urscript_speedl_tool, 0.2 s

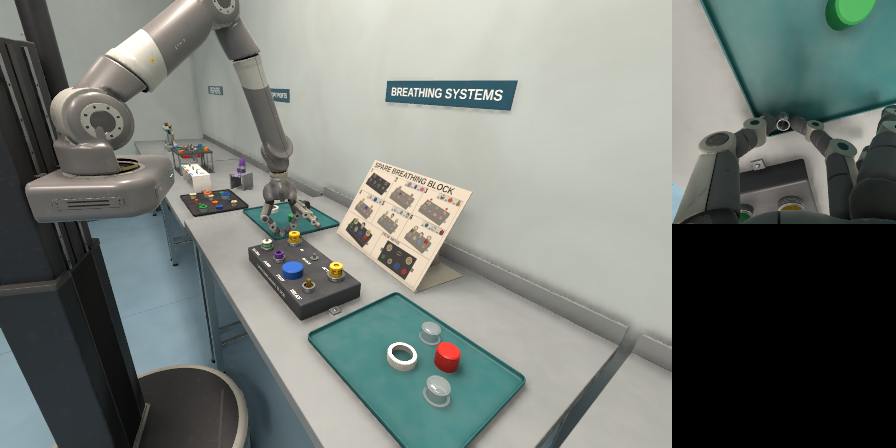R -172 452 1012, 4 100 1, 96 -4 28, 19, tips 0 -23 176, 30 124 158, 0 19 178, -30 123 159. Base. Camera 487, 2 39 92, 100 -4 0

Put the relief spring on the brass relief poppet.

speedl(in_tool([0.000, 0.000, 0.002, 0.00, 0.00, 0.00]), a=5)
rq_move(235)
set_thumb([0.000, 0.002, 0.000])
set_index([0.000, 0.000, 0.000])
set_middle([0.000, -0.012, 0.000])
set_ring([0.000, 0.000, 0.000])
set_base([0.000, 0.000, 0.00])
